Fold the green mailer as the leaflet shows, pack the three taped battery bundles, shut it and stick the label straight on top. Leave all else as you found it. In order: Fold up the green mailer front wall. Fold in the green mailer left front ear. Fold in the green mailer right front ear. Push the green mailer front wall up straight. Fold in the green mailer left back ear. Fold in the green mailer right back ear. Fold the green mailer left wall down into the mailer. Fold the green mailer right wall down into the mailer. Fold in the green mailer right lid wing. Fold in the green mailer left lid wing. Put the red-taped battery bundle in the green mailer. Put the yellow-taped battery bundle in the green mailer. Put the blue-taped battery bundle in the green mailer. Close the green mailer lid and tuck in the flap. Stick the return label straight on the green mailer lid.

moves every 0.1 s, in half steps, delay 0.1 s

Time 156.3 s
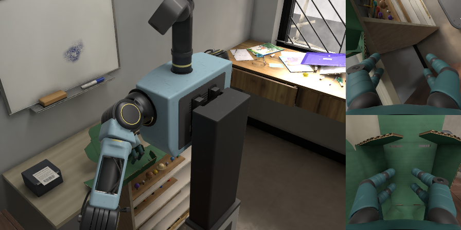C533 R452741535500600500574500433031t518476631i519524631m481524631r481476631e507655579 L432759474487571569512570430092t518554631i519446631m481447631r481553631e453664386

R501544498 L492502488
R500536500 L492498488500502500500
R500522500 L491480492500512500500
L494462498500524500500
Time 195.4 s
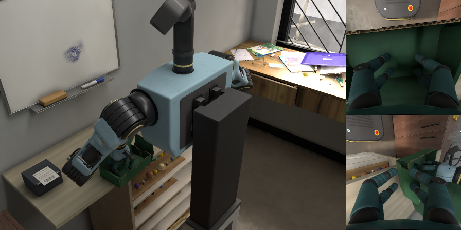C533 R477729550452572450450431448022t519480631i519518630m481521632r481480631e574664574 L441746523496600503431500427049t518531631i519465631m481470631r481530631e423678449

R485496496i500505501 Li500499501
Li500500501
Ri500507502 Li500501501
Li500502501
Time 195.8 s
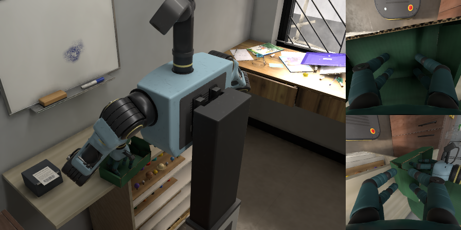C533 R474728549451571449451429449020t519480631i519517630m481521631r481480631e573666573 L441746523496600503431500427051t518531631i519464631m481470631r481530631e423678449

R494498501500498500500i500508502 Li500503501
R495500503500488500500i500508502 Lt501501500i500504501
R495500506500476500500 Lt501500500i500504501
R495500509500466500500i500507501 Li500505500
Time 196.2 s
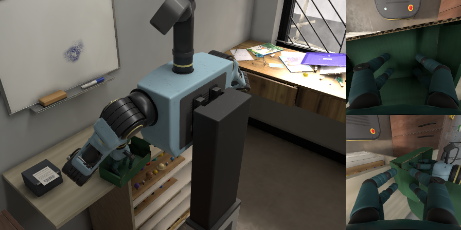C533 R473728549452571448452429448022t519480631i519519631m481520631r481480631e572666573 L441746524496600503431500427050t518532631i519465632m481470631r481530631e423678449

R491498511500464500500 Lt500498500i500503500m500503499r500497500
R487498513500468500500 Lt500494499i500508499m500508498r500492499
R480498515500476500500 Lt500492499i500513498m500512498r500488498
R473498517500490500500i500501500 Li500512498m500509498r500491498
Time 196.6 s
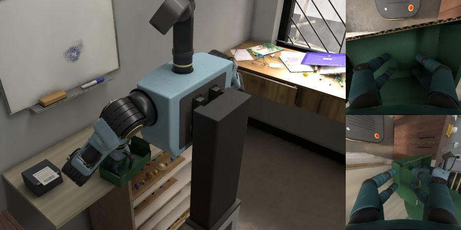C533 R473728551463571440463429440027t519480631i519524632m481520631r481480631e566668575 L441746523497600504431500427050t519531631i519465631m481472631r481528631e423678449

R466496516500504500500m500501500 Lt500494499i500510499m500503499r500497499
R463496513500514500500i500499500 Lt500498500i500506500m500497500r500503500
R463496510500518500500i500499500 Lt500500501i500502501m500494501r500505501
Ri500499500 Lt500501501i500500501m500494501r500506501
